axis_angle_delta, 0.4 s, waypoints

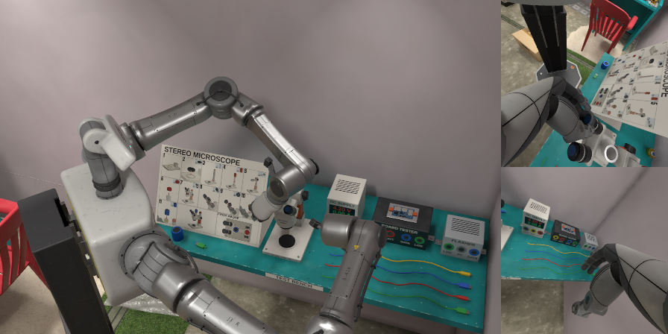R 583 -360 289, -1 1 -100, 99 17 -1, 69, tips 12 8 134, 26 94 136, 7 94 135, -11 44 71. L 505 -4 258, 50 53 -68, 84 -11 54, 29, tips 15 -26 134, 26 -70 135, 7 -73 135, -11 -46 60. Base. Camera -55 -1056 1362, 34 70 -62, 87 -48 -7

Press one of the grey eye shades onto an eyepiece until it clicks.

right position: 0.0 0.0 0.0; gripper: 6.9; thumb: 0.0 0.0 0.0; index: 0.0 0.0 0.0; middle: 0.0 0.0 0.0; ring: 0.0 0.0 0.0
left position: 0.1 0.0 -0.1; gripper: 3.6; thumb: 0.0 0.5 0.0; index: 0.0 -0.5 0.0; middle: 0.0 -0.5 0.0; ring: 0.0 0.1 0.0
base: 0.0 0.0 0.0
